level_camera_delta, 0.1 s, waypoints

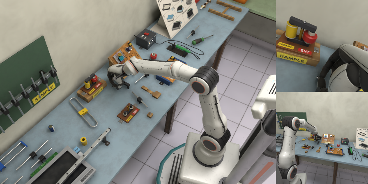R -140 1238 1048, -11 99 -8, -59 0 81, 0, tips 24 54 155, 26 76 156, 9 63 91, -14 60 81, -31 59 74. Base. Camera 1257, 0 78 63, 100 -1 0

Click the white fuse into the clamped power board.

R500499500499500500501t501504498i500498499m500499500r500501501l501500500 B500500500
